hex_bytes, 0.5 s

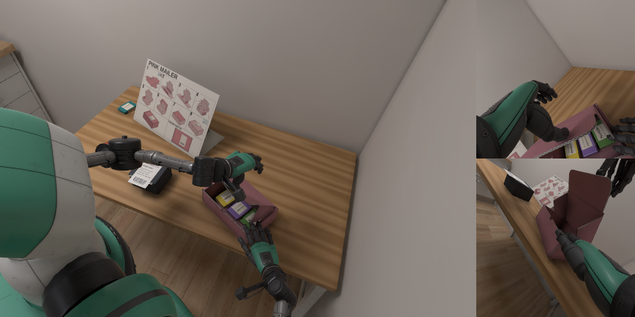R 104 906 385, -10 94 34, -20 -35 91, 30, tips 55 104 74, 27 144 97, 5 154 102, -17 146 96, -40 123 85. L 74 686 535, 23 95 21, -68 31 -66, 70, tips 15 -4 124, 21 -89 125, 4 -89 125, -12 -90 122, -27 -87 110. Base. Camera 937, 5 74 67, 100 -6 0

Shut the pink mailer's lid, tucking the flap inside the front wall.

7DF7E488F800800800B078008008007FA80C7F58008008008008008008008008007FA9D48F080080E82B424800800800800800800800800800800800800800800800800800800
